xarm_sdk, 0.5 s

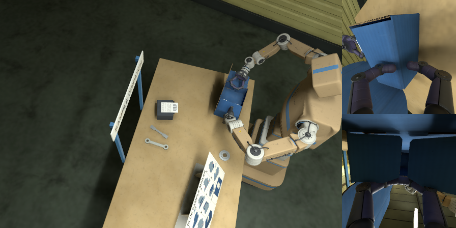R 453 -74 874, 16 96 -22, -99 16 -3, 0, tips 0 -7 129, 0 3 130. L 441 132 875, 13 -67 -73, 10 74 -66, 19, tips 0 23 130, 0 -13 123. Base. Camera 557 1094 2525, 13 -43 -89, -92 -38 6
right.set_servo_cartesian([453.5, -74.2, 873.6, -173.4, 77.2, -92.7])
right.set_gripper_position(0)
right.move_thumb(0.0, -6.9, 129.0)
right.move_index(0.0, 3.0, 129.6)
left.set_servo_cartesian([441.5, 132.4, 874.7, -137.8, 9.1, -179.2])
left.set_gripper_position(127)
left.move_thumb(0.0, 22.6, 130.3)
left.move_index(0.0, -12.9, 123.0)
base.move(0.0, 0.0, 0.0)

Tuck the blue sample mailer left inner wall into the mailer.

right.set_servo_cartesian([450.4, -76.1, 862.3, -175.0, 77.9, -94.1])
right.set_gripper_position(4)
right.move_thumb(0.0, 8.3, 117.6)
right.move_index(0.0, -19.7, 110.8)
left.set_servo_cartesian([441.2, 127.6, 871.1, -138.0, 9.0, -179.4])
left.set_gripper_position(265)
left.move_thumb(0.0, 22.7, 130.3)
left.move_index(0.0, -32.8, 136.0)
base.move(0.0, -0.1, 0.0)
